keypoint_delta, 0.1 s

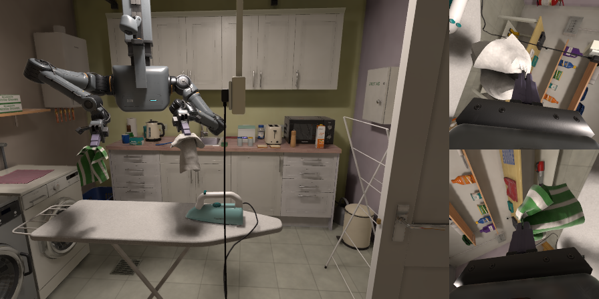R -562 241 1096, 20 48 -85, -11 88 47, 2. L -167 199 1140, 31 50 -81, 19 -86 -47, 4. Base. Camera 1497, 0 23 97, 100 0 0

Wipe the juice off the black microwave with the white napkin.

R500500500501497499500505503 L500500500501496499500504503 B478551539
